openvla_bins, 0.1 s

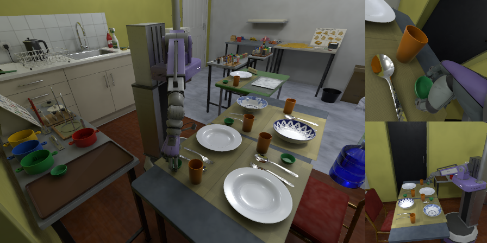R -32 193 815, 3 85 53, -19 52 -83, 50, tips 16 13 122, 24 78 123, 7 78 123, -8 29 64, -17 31 56. Base. Camera 609, -3 -85 -53

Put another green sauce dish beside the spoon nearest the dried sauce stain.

128 128 128 128 128 128 137 128 128 128 128 128 128 128 128 128 127 128 127 128 128 128 128 128 128
